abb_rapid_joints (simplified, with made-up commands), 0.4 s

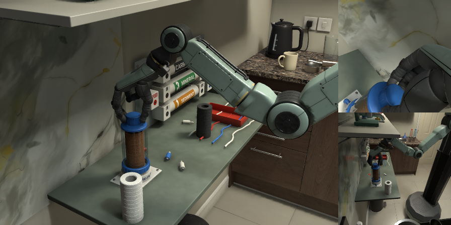R joints 14 38 86 6 -88 -9, 772 -129 212, 0 -2 -100, 100 -6 0, 34, tips 20 29 149, 31 82 150, 8 82 149, -14 51 68. Torso joints 759. Camera 511 745 646, 16 -89 -42, -98 -17 0
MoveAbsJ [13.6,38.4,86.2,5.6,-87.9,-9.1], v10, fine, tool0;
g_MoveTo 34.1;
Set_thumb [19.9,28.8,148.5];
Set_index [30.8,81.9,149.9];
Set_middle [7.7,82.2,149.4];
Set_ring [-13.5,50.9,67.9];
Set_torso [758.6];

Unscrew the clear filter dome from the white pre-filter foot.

MoveAbsJ [19.4,45.9,71.5,28.7,-92.9,-45.6], v300, fine, tool0;
g_MoveTo 19.2;
Set_thumb [23.1,66.9,134.5];
Set_index [28.1,61.3,143.2];
Set_middle [7.7,64.5,142.4];
Set_ring [-13.5,52.2,67.5];
